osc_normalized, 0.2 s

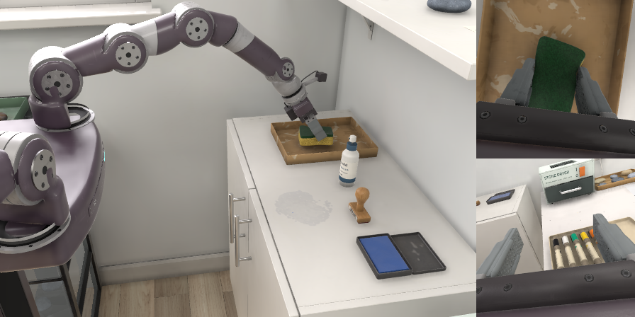R 224 -396 61, 99 -10 -7, -10 -99 -3, 94. L 711 306 47, 54 -2 -84, -3 -100 0, 54. Camera 303 -795 654, 14 84 -52, 99 -16 -1

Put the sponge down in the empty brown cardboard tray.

[0.000, 0.000, 0.000, 0.000, 0.000, 0.000, -1.00, -0.001, 0.000, -0.046, 0.000, 0.000, 0.000, -0.13]
